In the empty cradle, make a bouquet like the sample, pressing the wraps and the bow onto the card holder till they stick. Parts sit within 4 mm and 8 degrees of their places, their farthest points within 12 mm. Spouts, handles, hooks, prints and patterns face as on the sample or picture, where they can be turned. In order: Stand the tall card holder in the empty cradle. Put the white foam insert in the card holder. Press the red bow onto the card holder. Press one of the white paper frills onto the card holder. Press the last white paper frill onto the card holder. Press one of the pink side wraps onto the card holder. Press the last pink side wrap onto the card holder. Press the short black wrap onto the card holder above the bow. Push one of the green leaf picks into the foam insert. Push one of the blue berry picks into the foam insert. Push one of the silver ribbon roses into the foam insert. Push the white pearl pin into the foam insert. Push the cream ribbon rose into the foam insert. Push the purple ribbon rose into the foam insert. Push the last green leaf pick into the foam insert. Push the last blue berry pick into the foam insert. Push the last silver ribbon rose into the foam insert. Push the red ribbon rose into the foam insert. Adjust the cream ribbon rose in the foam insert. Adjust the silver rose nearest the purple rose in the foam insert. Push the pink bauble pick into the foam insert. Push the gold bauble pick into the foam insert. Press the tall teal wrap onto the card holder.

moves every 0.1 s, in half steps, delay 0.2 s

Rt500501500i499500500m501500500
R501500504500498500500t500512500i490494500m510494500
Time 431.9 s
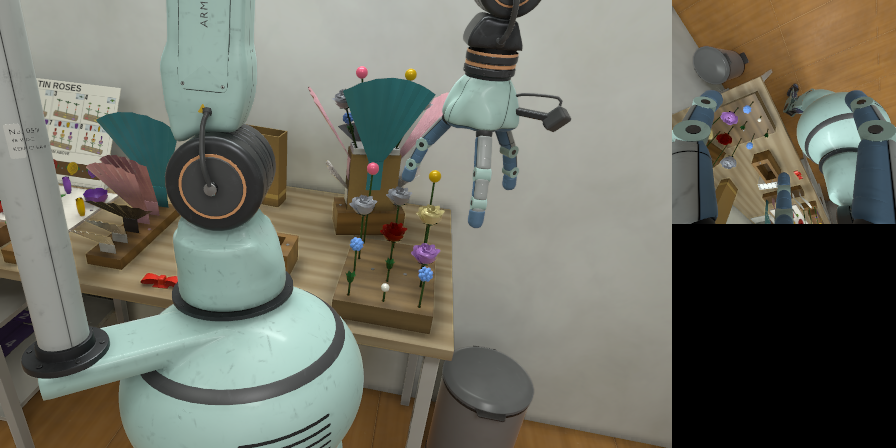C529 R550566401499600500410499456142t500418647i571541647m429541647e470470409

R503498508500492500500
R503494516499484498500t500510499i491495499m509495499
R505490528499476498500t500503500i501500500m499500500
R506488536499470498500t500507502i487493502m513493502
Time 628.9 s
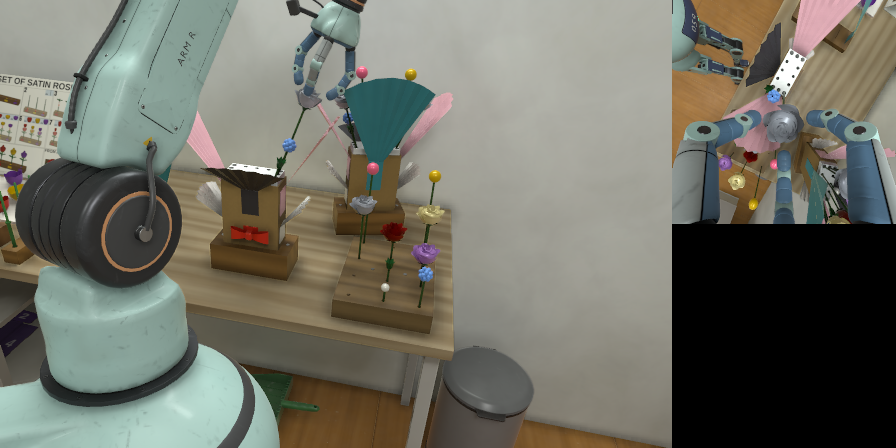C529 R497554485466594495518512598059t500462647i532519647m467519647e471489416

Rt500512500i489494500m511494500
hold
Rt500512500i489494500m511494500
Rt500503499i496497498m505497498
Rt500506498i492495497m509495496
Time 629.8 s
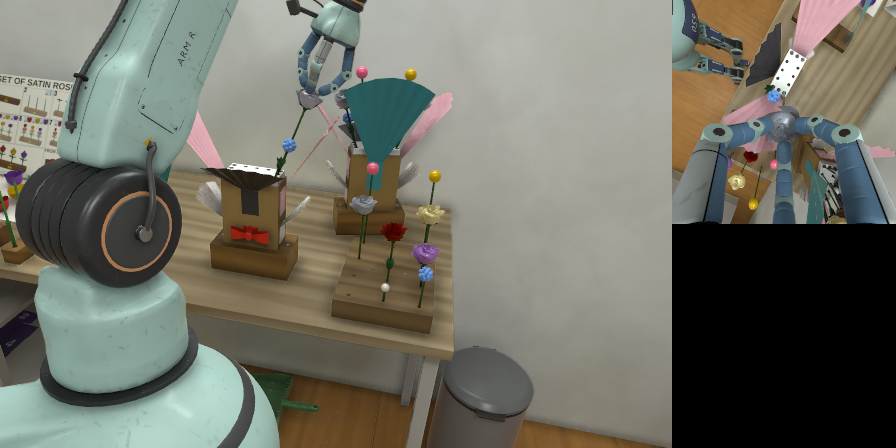C529 R497554485466594495518512598026t500477645i518510645m483510645e471489416

Ri497498499m503498499
hold
hold
R500504500t500501500i499499500m501500500
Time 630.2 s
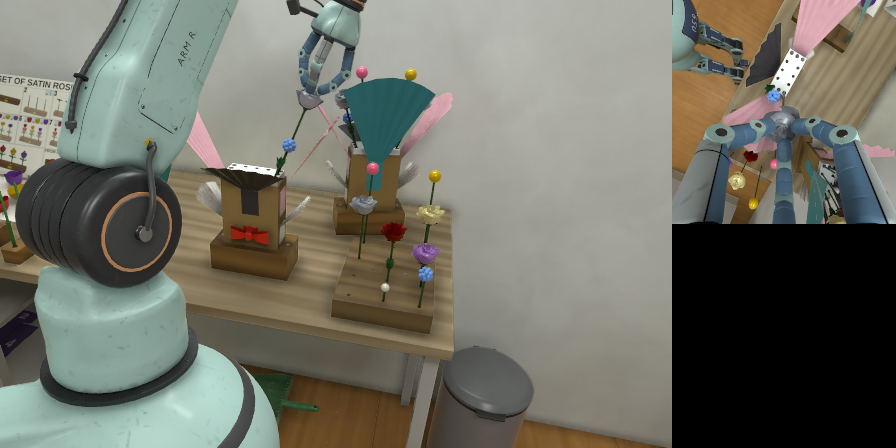C529 R497554485466594495518512598020t500480645i515509644m485509644e471489416

R498508501t500499500i501500500m499501500
R496514500i502501501m498501501
R491522500t500498500i503501501m497502501
R488526499t500498501
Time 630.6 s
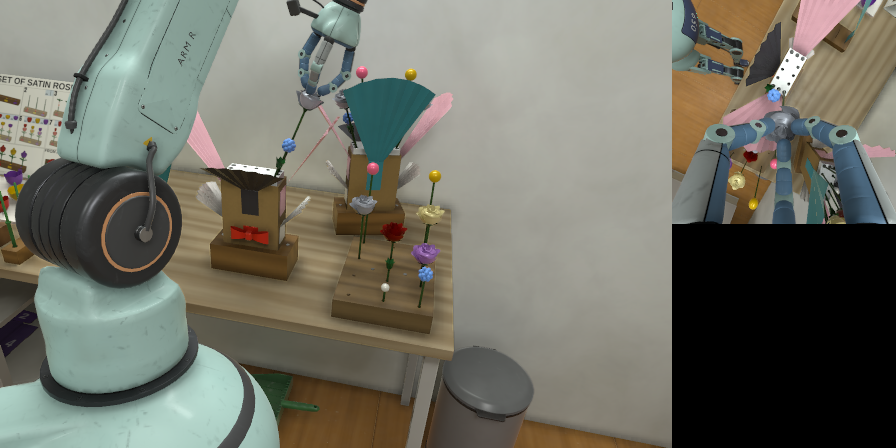C529 R497555485466594495518512598021t500480645i516509644m485509644e471489416

R488528499t500501500i499499500m501500500
R490528498t500503500i496498499m504498499
R491526500t500504499
R493522499i496498498
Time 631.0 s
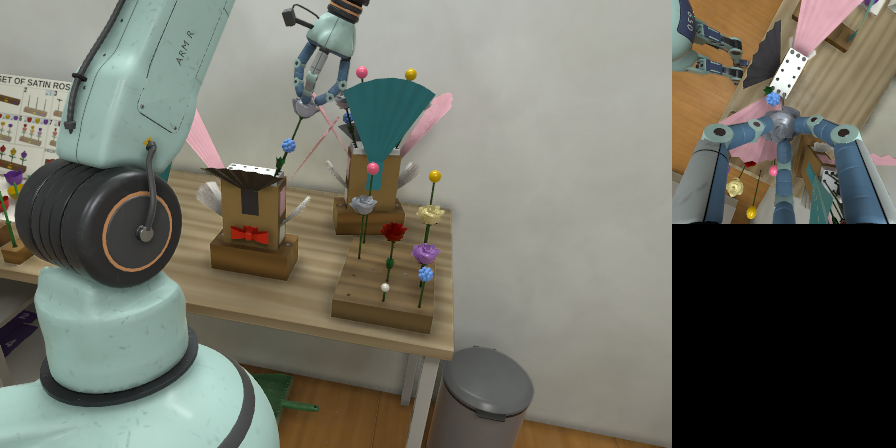C529 R495559485466594495518512598026t500478646i518510645m483510645e470489416

R496516500500498500500
R496512500501496502500t500502499i498499499m501499499
R496510500503496501500t500500499i500500501m499500500
R497510499502496499500t500499500i501501501
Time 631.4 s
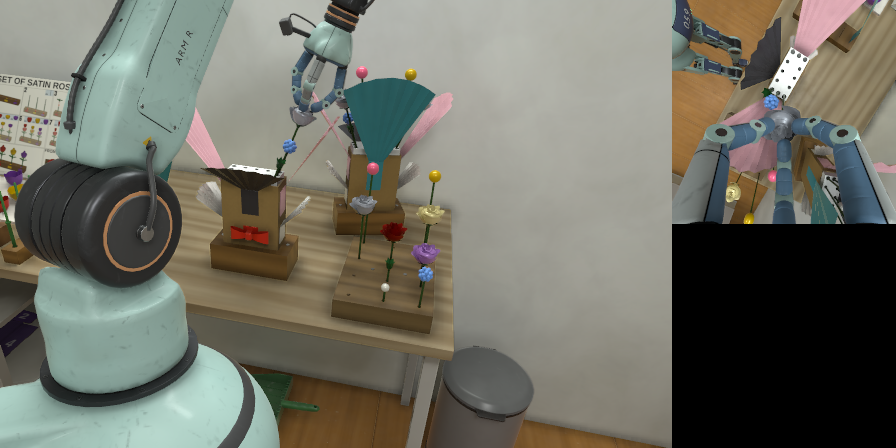C529 R494562485466594494517512598022t500479645i516509644m485509645e469489416

Rm499501501
R498506501500498500500t500502500i497498499m502499500
R498506501t500503499m503498499
hold
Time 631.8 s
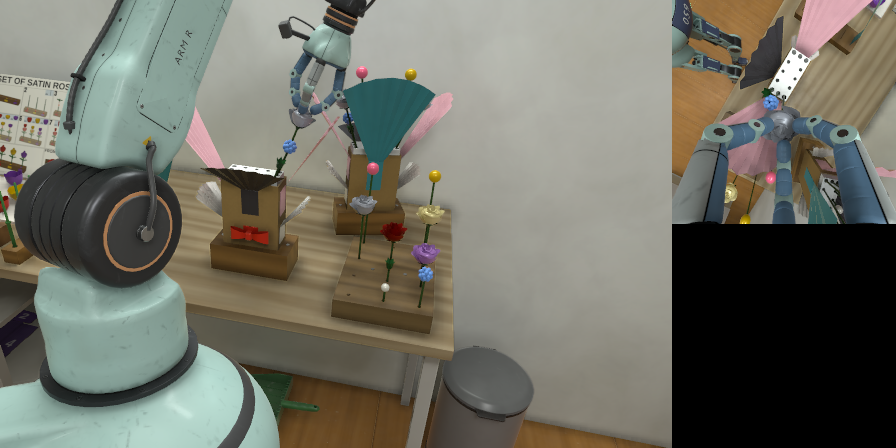C529 R493563485466594495515511598024t500478645i517510645m484509645e469489416

hold
Rm502499500
Rt500501500i499499499m501500500
Ri500500499m500501500
Rt500500501m499501500
Ri501500500
R501500502
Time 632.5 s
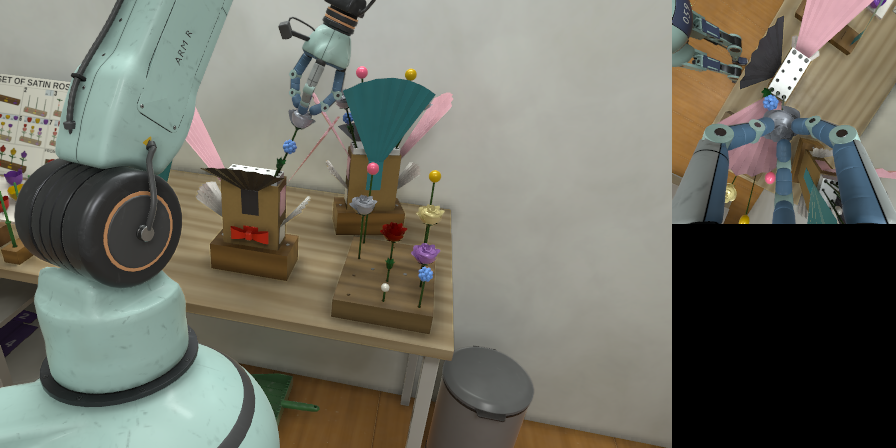C529 R493564485466594495514511598022t500479645i516510644m485509644e469489416

R503494501i500500501
R505484502t500498501i503502502m496502502
R510474502
R509476500
R507482501
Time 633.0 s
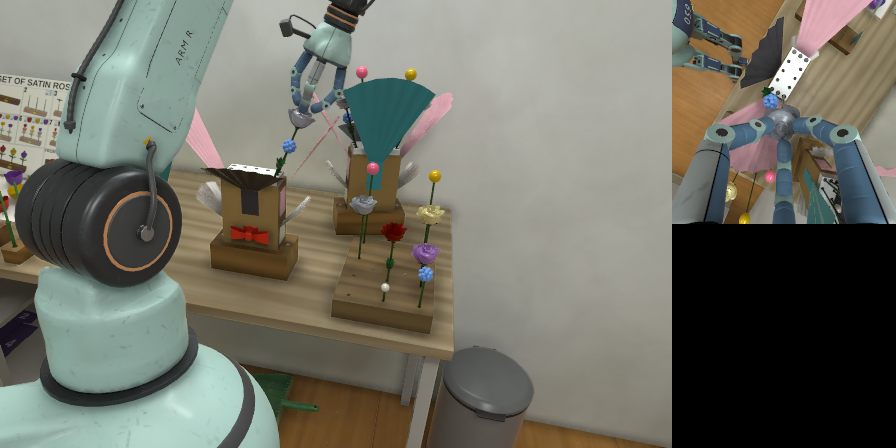C529 R494562485466594495514511598024t500479646i517510645m483510645e469489416

R504490500
hold
hold
hold
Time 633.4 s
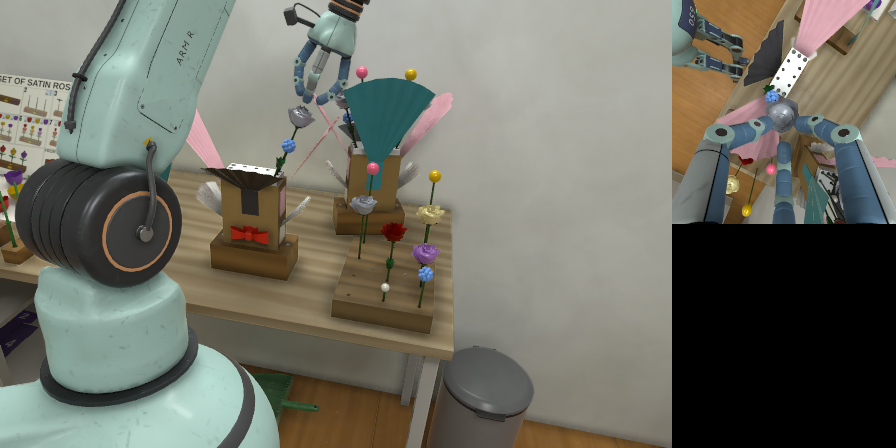C529 R495558485466594495514511598029t500477647i519511646m480511646e470489416

R513500500502496499500t500502499i498499499m502499499
R530500498503492496500t500506498i493496498m506496498
R554500491504486489500t500502500i498499500m502499500
R576502482506482486500t500504499i496498498m504497498
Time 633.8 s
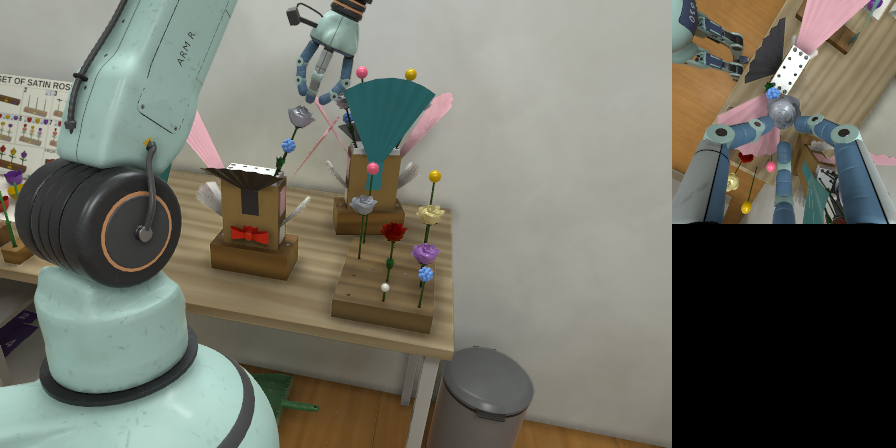C529 R498558485467594495512510599027t500478646i519511646m481511646e471490416

R584510471507478483500t500498501i502501501m498501501
R583524465507476483500
R574546460508478485500
R566568458507482487500
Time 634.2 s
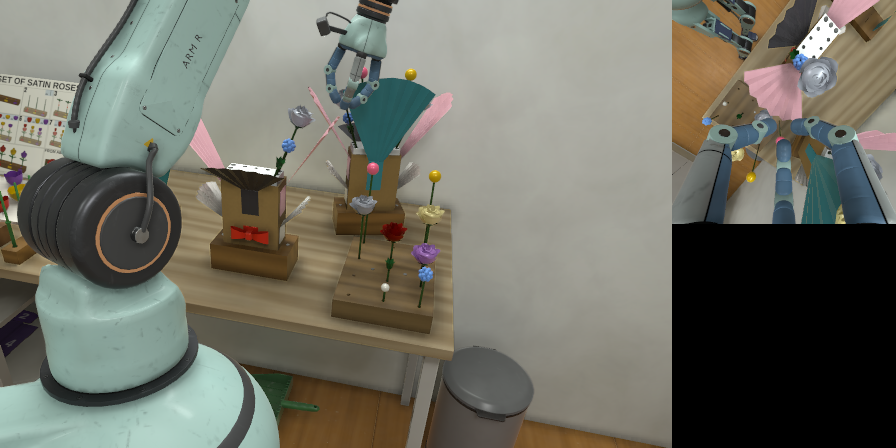C529 R514559481477597495499505600021t500481646i516509645m484509645e475490415

R554582457505486488500
R545590457505486488500
R536592455504488491500
R529594452503490492500
